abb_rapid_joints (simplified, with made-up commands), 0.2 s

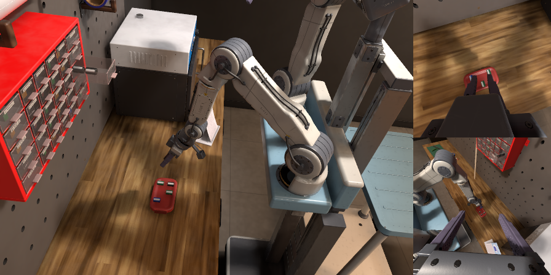R joints 59 -12 90 44 113 83, 508 -261 776, 42 54 -73, 79 -61 -1, 80. L joints -30 50 119 16 -17 -1, 699 -31 214, 43 -15 -89, -24 -97 5, 24. Torso joints 960. Camera 581 851 1129, -2 -75 -66, -99 -6 10
T_ROB_R: MoveAbsJ [58.5,-12.1,90.0,43.8,113.1,83.4], v10, fine, tool0;
T_ROB_R: g_MoveTo 80.0;
T_ROB_L: MoveAbsJ [-29.6,50.5,119.2,16.4,-16.7,-0.6], v10, fine, tool0;
T_ROB_L: g_MoveTo 23.5;
Set_torso [959.6];

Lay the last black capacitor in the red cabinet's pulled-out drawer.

T_ROB_L: MoveAbsJ [-34.8,61.7,115.0,23.1,-24.9,9.2], v300, fine, tool0;
